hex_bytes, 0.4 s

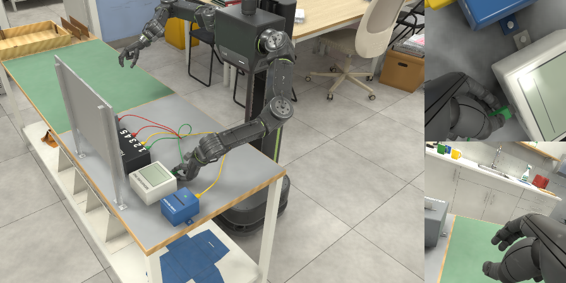R -366 729 1555, -13 90 -42, -95 -24 -21, 27, tips 13 33 104, 18 73 105, 3 73 106, -9 32 49, -18 32 45. L -129 867 996, -82 31 49, -17 -94 30, 2, tips 14 -41 102, 17 -57 107, 2 -55 108, -8 -32 49, -18 -32 46. Base. Camera 912, 0 60 80, 100 -1 0

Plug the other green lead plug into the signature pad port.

800800800800800800A9180080080080080080080080080080080080080080080083A80281D800800800FFF800800800800800800800800800800800800800800800800800800
